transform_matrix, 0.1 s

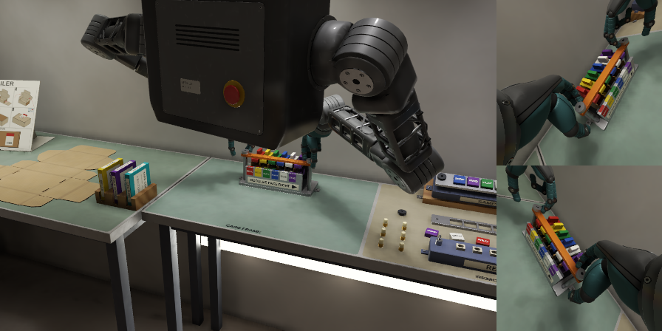R 494 95 125, 0 0 -100, 71 71 0, 52, tips 15 14 124, 24 79 125, 8 83 126, -10 41 66. L 436 329 125, 1 0 -100, -97 26 -1, 50, tips 15 -14 124, 24 -79 125, 6 -80 125, -10 -40 66. Base. Camera -686 -541 650, 74 55 -38, 60 -80 0
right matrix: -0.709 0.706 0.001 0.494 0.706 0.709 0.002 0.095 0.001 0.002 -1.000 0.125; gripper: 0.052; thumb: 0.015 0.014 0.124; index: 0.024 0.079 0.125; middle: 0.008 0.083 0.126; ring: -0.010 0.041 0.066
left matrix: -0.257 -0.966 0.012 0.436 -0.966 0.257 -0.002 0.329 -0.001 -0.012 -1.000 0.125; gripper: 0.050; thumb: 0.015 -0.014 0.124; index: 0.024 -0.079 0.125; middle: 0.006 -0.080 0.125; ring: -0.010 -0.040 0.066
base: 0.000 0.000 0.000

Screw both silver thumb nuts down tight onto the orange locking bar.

right matrix: -0.705 0.709 0.002 0.496 0.709 0.705 0.000 0.089 -0.001 0.001 -1.000 0.124; gripper: 0.051; thumb: 0.014 0.013 0.124; middle: 0.006 0.080 0.125; ring: -0.010 0.041 0.065
left matrix: -0.254 -0.967 0.006 0.431 -0.967 0.254 0.000 0.331 -0.002 -0.006 -1.000 0.123; gripper: 0.035; thumb: 0.015 -0.015 0.124; index: 0.023 -0.068 0.124; middle: 0.007 -0.078 0.125
base: 0.000 0.000 -0.001
